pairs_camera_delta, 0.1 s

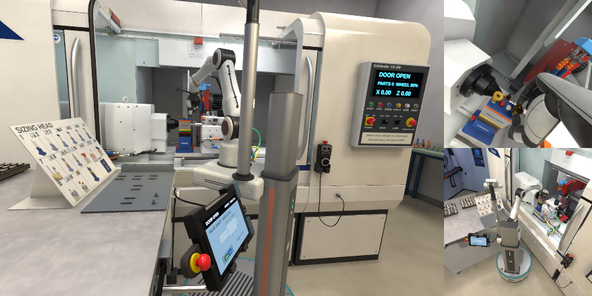R -245 -231 1629, -7 97 24, -17 -25 95, 14, tips 23 40 155, 25 88 158, 9 63 98, -14 59 87, -30 58 79. Base. Camera 1273, 4 -98 -20

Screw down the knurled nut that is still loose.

rotation rx=+0.0 ry=+0.0 rz=-0.1 grip=+2 thumb thumb_x=-7 thumb_y=-1 thumb_z=+0 index index_x=+8 index_y=+1 index_z=+0 middle middle_x=+0 middle_y=+0 middle_z=-1 ring ring_x=+0 ring_y=+0 ring_z=+0 little little_x=+1 little_y=+0 little_z=-1 | base forward=+0 left=+0 turn_left=+0.0
